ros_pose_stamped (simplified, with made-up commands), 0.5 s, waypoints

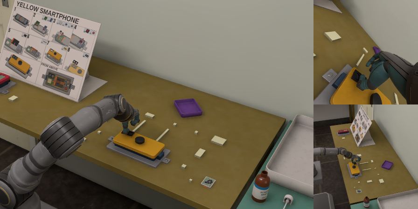R 523 -97 45, 13 0 -99, 99 0 13, 17, tips 13 19 91, 14 60 91, 5 36 62. Base. Camera -620 -791 991, 75 39 -53, 49 -87 6
pose: {position: {x: 0.5230, y: -0.0971, z: 0.0453}, orientation: {x: 0.706, y: 0.706, z: 0.047, w: 0.045}}
gripper: {position: 0.0169}
thumb: {thumb_x: 0.0135, thumb_y: 0.0188, thumb_z: 0.0908}
index: {index_x: 0.0140, index_y: 0.0604, index_z: 0.0913}
middle: {middle_x: 0.0054, middle_y: 0.0363, middle_z: 0.0620}
base: {forward: 0.0000, left: 0.0000, turn_left: 0.000}

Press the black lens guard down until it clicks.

pose: {position: {x: 0.5237, y: -0.0964, z: 0.0349}, orientation: {x: 0.705, y: 0.705, z: 0.052, w: 0.050}}
gripper: {position: 0.0189}
thumb: {thumb_x: 0.0151, thumb_y: 0.0167, thumb_z: 0.0919}
index: {index_x: 0.0140, index_y: 0.0604, index_z: 0.0914}
middle: {middle_x: 0.0054, middle_y: 0.0364, middle_z: 0.0621}
base: {forward: -0.0001, left: 0.0000, turn_left: 0.000}
